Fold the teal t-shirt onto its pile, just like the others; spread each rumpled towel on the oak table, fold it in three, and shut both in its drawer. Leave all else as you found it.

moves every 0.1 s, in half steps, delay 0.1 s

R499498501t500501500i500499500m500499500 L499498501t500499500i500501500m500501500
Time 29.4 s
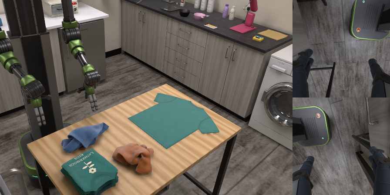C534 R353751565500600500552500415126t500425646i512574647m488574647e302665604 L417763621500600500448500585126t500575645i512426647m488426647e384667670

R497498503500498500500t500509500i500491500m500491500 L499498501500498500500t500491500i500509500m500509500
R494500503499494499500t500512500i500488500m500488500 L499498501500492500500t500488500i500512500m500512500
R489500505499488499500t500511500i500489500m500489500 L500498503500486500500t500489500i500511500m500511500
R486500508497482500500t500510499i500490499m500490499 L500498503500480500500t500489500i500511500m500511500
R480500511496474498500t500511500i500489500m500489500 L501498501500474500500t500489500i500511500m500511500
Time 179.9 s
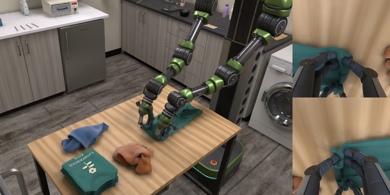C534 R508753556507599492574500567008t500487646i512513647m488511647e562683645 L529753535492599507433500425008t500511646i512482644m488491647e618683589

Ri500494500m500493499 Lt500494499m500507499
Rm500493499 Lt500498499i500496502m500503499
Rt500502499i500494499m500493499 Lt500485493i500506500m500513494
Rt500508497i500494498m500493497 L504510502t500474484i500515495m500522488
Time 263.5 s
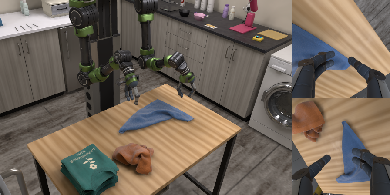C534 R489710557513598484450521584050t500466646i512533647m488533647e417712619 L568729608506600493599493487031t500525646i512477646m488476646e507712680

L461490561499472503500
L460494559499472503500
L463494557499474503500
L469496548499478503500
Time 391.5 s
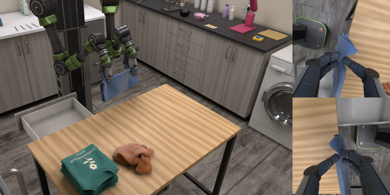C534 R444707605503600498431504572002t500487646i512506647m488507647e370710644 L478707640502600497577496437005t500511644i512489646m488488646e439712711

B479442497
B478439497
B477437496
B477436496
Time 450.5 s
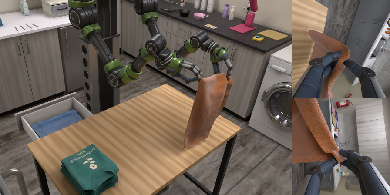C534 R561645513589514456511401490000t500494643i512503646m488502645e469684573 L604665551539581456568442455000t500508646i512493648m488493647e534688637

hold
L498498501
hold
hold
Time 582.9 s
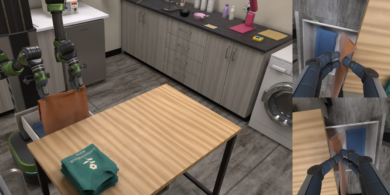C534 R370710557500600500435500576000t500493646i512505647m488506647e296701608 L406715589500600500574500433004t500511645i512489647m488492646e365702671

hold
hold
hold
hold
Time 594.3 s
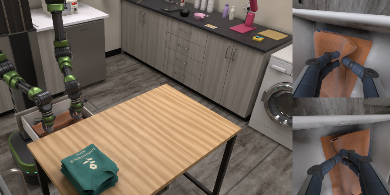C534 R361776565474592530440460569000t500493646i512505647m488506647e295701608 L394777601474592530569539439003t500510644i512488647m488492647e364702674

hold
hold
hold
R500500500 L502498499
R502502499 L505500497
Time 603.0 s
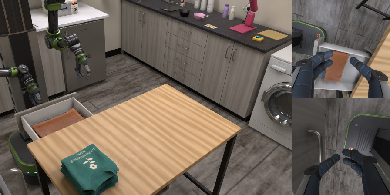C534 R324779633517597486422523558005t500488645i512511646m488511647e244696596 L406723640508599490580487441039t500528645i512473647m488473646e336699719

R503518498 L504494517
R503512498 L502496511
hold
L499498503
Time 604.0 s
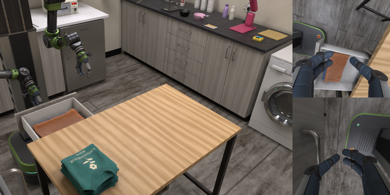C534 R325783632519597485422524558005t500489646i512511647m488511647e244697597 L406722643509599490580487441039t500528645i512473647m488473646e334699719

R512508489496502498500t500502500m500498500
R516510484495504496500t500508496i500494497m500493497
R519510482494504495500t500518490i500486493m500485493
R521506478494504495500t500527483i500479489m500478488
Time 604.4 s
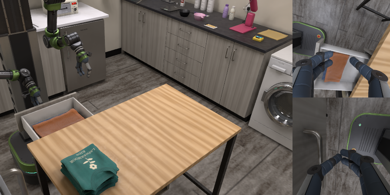C534 R327784631520596483423526558000t500494645i512506646m488506647e245698599 L406722643509599490580487441039t500528645i512473647m488473646e334699719

R525504476494504495500t500524484i500480489
R528500471495504493500t500516490i500486493m500486492
R532500468495504493500t500508495i500492496m500492496
R534502462493502493500t500499500i500498499m500497499
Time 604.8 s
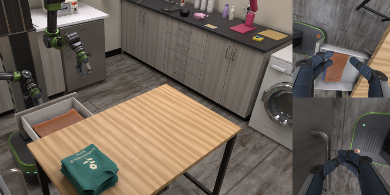C534 R330785627522595479425530559000t500504640i512501644m488501644e244698602 L406722643509599490580487441039t500528645i512473647m488473646e334699719

R538502459493502493500t500493503i500502501m500502501
R540502455493504493500t500492504i500503502m500503502
R541500454494504492500t500492503
R543500453495504493500i500502501
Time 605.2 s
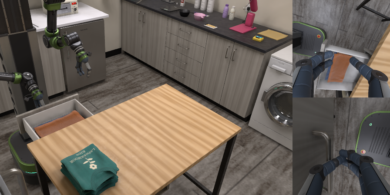C534 R335785622526593475427536559000t500502641i512504645m488504646e243699606 L406722643509599490580487441039t500528645i512473647m488473646e334699719

R543500453495504493500m500501500
R543500453494504492500t500492503
R542500452493504493500i500502501m500502501
R544500450493504493500t500491503m500502501
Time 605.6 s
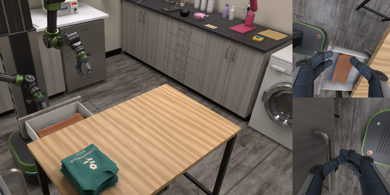C534 R342785615529591472430540559000t500502640i512505646m488504646e244700611 L406722643509599490580487441039t500528645i512473647m488473646e334699719

R544500450493504493500
R544500450494504492500
R544500450494504492500t500491503i500503501m500502501
R544500450495504493500
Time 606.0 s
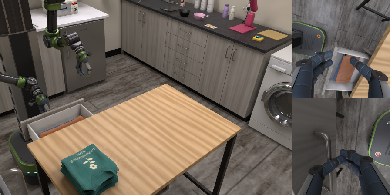C534 R348785608532589468433546559000t500501640i512505646m488505646e246701616 L406722643509599490580487441039t500528645i512473647m488473646e334699719

R542500452495504493500
R543500453495504493500t500491503
R543500453495504493500m500503501
R545500452497504495500
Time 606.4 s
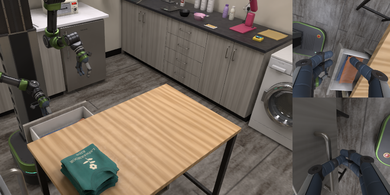C534 R354785601535587465436550558000t500501639i512506646m488505646e250702620 L406722643509599490580487441039t500528645i512473647m488473646e334699719

R545500452497504495500
R545498452497504495500
R544498450497504495500
R544498450498504497500m500501500
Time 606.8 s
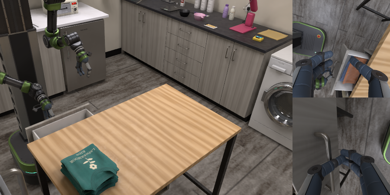C534 R360785594537585462439553558000t500501639i512507646m488506647e255703622 L406722643509599490580487441039t500528645i512473647m488473646e334699719

R546498451498504497500
R545498452498504497500
R545498452497504495500i500499500
R545498452497504495500
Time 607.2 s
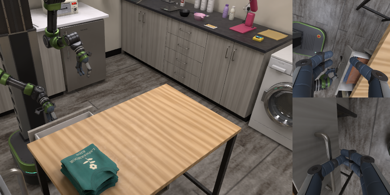C534 R366785587538583460441555559000t500501639i512507646m488507646e261704624 L406722643509599490580487441039t500528645i512473647m488473646e334699719

R545498452497504495500t500492504m500499500
R543496453497504495500
R541496454
R541496457498502497500
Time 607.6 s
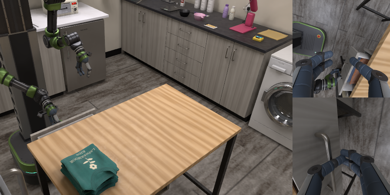C534 R372785580539581457443558559000t500501639i512507647m488506646e268705624 L406722643509599490580487441039t500528645i512473647m488473646e334699719

R538496459498502497500
R535496463498504497500
R532496466498504497500t500492505
R530496470
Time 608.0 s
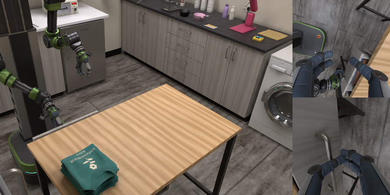C534 R378785575540580456445560558000t500501639i512507647m488506647e274705623 L406722643509599490580487441039t500528645i512473647m488473646e334699719

R527496472498502497500
R523496477i500499499
R518496480t500492504
hold
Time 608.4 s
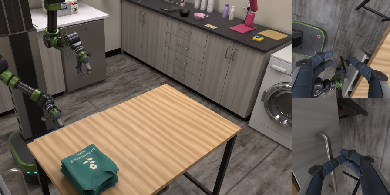C534 R381785571541579454447561558000t500502640i512507647m488507647e279705622 L406722643509599490580487441039t500528645i512473647m488473646e334699719

R510496490
Ri500498500
hold
hold
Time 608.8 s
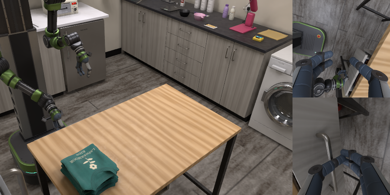C534 R382785570541579454447562558000t500502640i512507647m488507647e280704621 L406722643509599490580487441039t500528645i512473647m488473646e334699719

R507496493
R510496490t500493504
R513496486
R516496484
R516498484
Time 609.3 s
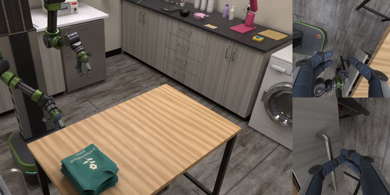C534 R383785569541579454447562558000t500502640i512507647m488507647e280704621 L406722643509599490580487441039t500528645i512473647m488473646e334699719

R516498484i500498499
R516498484
R517498483
R517498483m500498499
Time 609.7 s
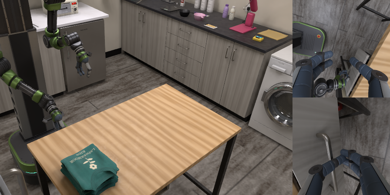C534 R384785567541579454447562558000t500502640i512507647m488507647e282704620 L406722643509599490580487441039t500528645i512473647m488473646e334699719

R517498483
R516498484
R516498484
R517498483
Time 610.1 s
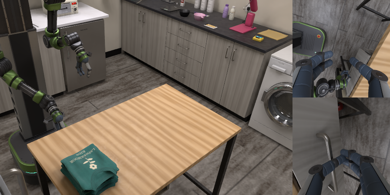C534 R386785565541579454447562558000t500502640i512507647m488506647e285704620 L406722643509599490580487441039t500528645i512473647m488473646e334699719

R517498483
R517498483
R516498484
R516498484
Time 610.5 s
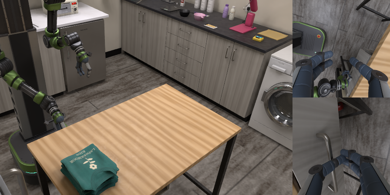C534 R388785563541579454447562558000t500502640i512507647m488506647e287703619 L406722643509599490580487441039t500528645i512473647m488473646e334699719

R517498483
R517498483
R516498484
R516498484
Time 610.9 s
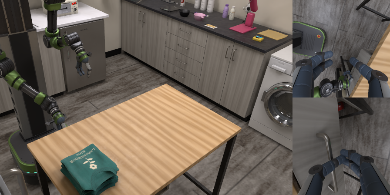C534 R390785561541579454447562558000t500502640i512507647m488506647e289703618 L406722643509599490580487441039t500528645i512473647m488473646e334699719

R516496484
R516496484
R500500500
hold
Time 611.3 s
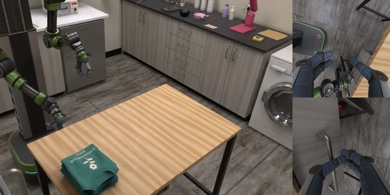C534 R390785560541579454447562558000t500503639i512507647m488507647e291703617 L406722643509599490580487441039t500528645i512473647m488473646e334699719

hold
R500498500
hold
R502498499
R502496499t500492503i500499499m500501500
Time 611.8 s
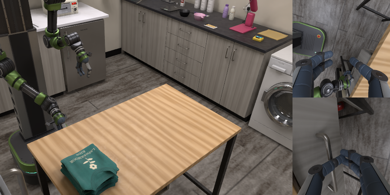C534 R390785561541579454447562558000t500501641i512506647m488506647e290703617 L407722643509599490580487441039t500528645i512473647m488473646e334699719

R498496504t500480506i500512502m500513503
R494496509t500464507i500528503m500529503
R490496517t500453505i500542501m500543501
R486492522503502501500t500455503i500534499m500534499
R484488523t500455499i500524497m500523497
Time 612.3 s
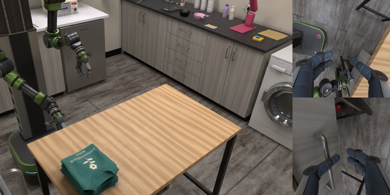C534 R388786563541579454447561558027t500484644i512528650m488529650e288703618 L406722643509599490580487441039t500528645i512473647m488473646e334699719

R481484525503502501500t500454496i500511498
R473482528t500456494
R468476532503500501500t500459492
R463472531504500502500
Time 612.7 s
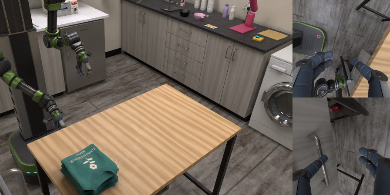C534 R384785567539580455446560560079t500454645i512551647m488551647e282704621 L406722643509599490580487441039t500528645i512473647m488473646e334699719

R448476531508502504500t500505502m500499500
R443468527509502506500t500520506
R439462525512504506500t500522507
R436454520513504508500t500514503
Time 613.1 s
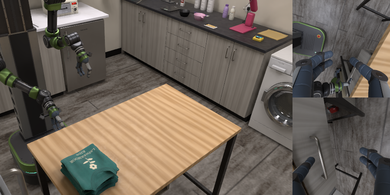C534 R377781572538582457446557562100t500434643i512551647m488551647e272705623 L407722643509599490580487441039t500528645i512473647m488473646e334699719

R434448517514504510500
R432444511514502510500
R431440509514502510500
R429438506512504511500
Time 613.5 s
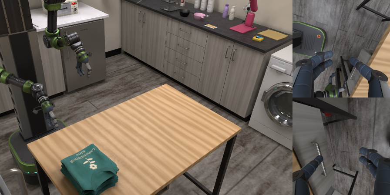C534 R367773575533587463445549567086t500448646i512551647m488551647e260704626 L406722643509599490580487441039t500528645i512473647m488473646e334699719

R429436503512504511500
R431434502512504511500
R431434499513504508500
R433434498513502508500
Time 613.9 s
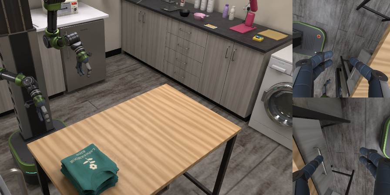C534 R356764575527591469444541572086t500448646i512551647m488551647e250702630 L406722643509599490580487441039t500528645i512473647m488473646e334699719

R434434497511504509500
R439436496510504508500
R442438497510504508500
R446440496510504508500
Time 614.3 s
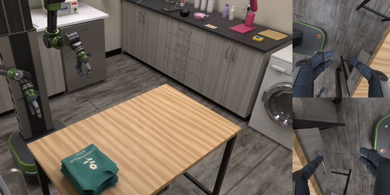C534 R345753575523594475443534575086t500448646i512551647m488551647e243700635 L406722643509599490580487441039t500528645i512473647m488473646e334699719

R449442496509504506500
R452444497507504507500
R453446496507504507500
R458448495507504507500
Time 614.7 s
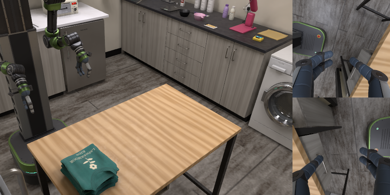C534 R337744574519596479444528578086t500448646i512551647m488551647e240698639 L406722643509599490580487441039t500528645i512473647m488473646e334699719

R459450494509504506500
R462454495509504506500
R465458495509504506500
R471462496
